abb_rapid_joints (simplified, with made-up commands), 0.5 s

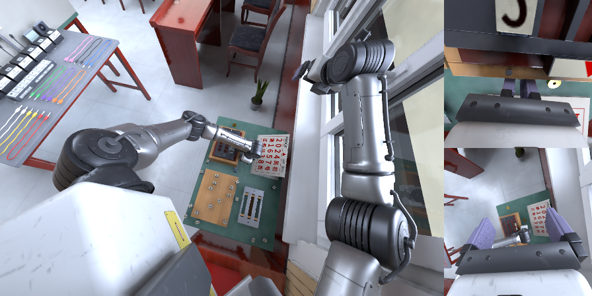R joints 79 -12 -59 57 56 -77 28, 633 206 517, 35 45 -82, 57 -80 -19, 94. L joints 37 28 -73 73 46 -79 -7, 451 213 24, -12 17 -98, 81 59 0, 13. Torso joints 510. Base. Head 57 68. Camera 191 48 874, 20 31 -93, 84 -54 0
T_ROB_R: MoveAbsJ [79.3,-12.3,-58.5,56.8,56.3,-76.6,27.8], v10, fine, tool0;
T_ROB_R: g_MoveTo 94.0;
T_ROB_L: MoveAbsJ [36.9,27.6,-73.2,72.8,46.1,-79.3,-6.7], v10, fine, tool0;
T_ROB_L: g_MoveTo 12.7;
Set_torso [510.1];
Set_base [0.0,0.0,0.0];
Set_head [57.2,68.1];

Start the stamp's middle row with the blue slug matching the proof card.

T_ROB_L: MoveAbsJ [36.9,28.5,-73.0,77.5,45.8,-82.1,-4.0], v40, fine, tool0;
T_ROB_L: g_MoveTo 8.1;
Set_base [-0.1,-0.1,0.0];
